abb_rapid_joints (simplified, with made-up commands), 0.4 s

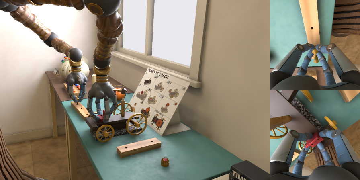R joints 52 90 -130 125 64 -58 -102, 475 -242 97, 0 0 -100, -100 -6 0, 30, tips 0 -25 176, 34 0 179, 0 24 177, -35 -1 179. L joints 58 61 -122 128 48 -86 125, 421 148 65, 0 0 -100, -71 -71 0, 15, tips 0 16 179, 16 0 180, 0 -18 180, -18 0 180. Torso joints 462. Base. Camera 196 -1237 546, 39 87 -29, 91 -40 3
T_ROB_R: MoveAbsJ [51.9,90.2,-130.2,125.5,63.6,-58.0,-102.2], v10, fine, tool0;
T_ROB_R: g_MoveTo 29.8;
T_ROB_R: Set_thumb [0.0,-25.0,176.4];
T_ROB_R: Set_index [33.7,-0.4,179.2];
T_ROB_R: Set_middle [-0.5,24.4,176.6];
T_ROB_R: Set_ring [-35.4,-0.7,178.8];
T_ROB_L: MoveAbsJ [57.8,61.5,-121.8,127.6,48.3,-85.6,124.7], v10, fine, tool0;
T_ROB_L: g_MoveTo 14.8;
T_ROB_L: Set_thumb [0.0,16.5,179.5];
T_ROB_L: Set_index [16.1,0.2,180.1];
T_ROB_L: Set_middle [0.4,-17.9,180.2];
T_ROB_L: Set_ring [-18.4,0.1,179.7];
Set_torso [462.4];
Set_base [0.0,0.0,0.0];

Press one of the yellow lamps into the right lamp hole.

T_ROB_R: MoveAbsJ [51.9,90.1,-130.3,125.2,63.6,-57.9,-102.3], v10, fine, tool0;
T_ROB_R: g_MoveTo 15.1;
T_ROB_R: Set_thumb [0.0,-17.6,172.2];
T_ROB_R: Set_index [5.8,1.5,165.3];
T_ROB_R: Set_middle [0.6,9.3,168.6];
T_ROB_R: Set_ring [-7.4,1.2,164.9];
T_ROB_L: MoveAbsJ [57.8,61.4,-121.7,127.5,48.4,-85.6,124.7], v10, fine, tool0;
T_ROB_L: g_MoveTo 0.5;
T_ROB_L: Set_thumb [0.0,1.1,169.1];
T_ROB_L: Set_index [-8.2,-0.4,164.0];
T_ROB_L: Set_middle [-0.1,5.4,164.8];
T_ROB_L: Set_ring [4.7,0.0,164.4];
Set_base [0.0,-0.1,0.0];
